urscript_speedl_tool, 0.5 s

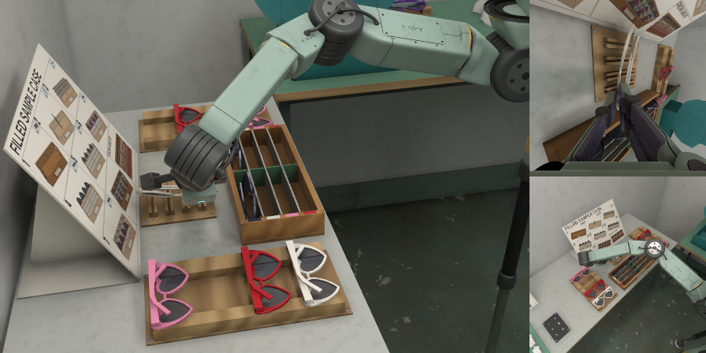R -143 621 974, -13 68 72, -15 -73 67, 4. Base. Camera 693, -2 52 85, 100 3 0

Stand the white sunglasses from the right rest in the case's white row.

speedl(in_tool([-0.019, 0.090, -0.052, 0.22, 0.24, -0.52]), a=5)
rq_move(254)
set_base([0.000, 0.000, 0.000])
